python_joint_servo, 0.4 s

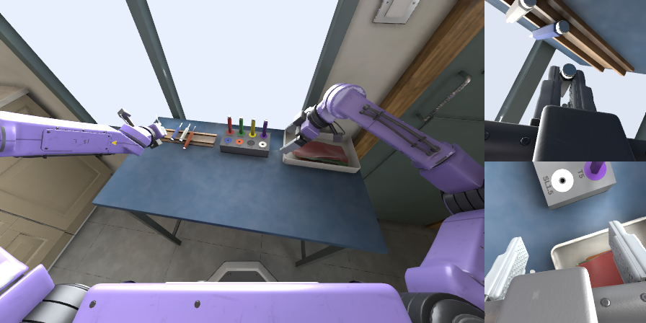R joints 89 57 102 104 -55 -86 -1, 545 -163 109, 23 44 -87, 94 -32 9, 93. L joints 149 35 7 114 -142 -32 -29, 626 333 75, 82 9 -56, -31 91 -30, 14. Torso joints 609. Base. Head 0 52. Camera 125 0 517, 62 0 -79, 0 -100 0
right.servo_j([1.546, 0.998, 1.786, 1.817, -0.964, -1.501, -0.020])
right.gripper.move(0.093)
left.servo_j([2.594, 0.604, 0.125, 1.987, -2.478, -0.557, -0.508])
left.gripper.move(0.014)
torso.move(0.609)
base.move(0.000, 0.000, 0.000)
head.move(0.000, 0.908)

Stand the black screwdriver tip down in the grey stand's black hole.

left.servo_j([2.647, 0.637, 0.190, 2.041, -2.313, -0.591, -0.351])
left.gripper.move(0.000)
head.move(-0.003, 0.910)
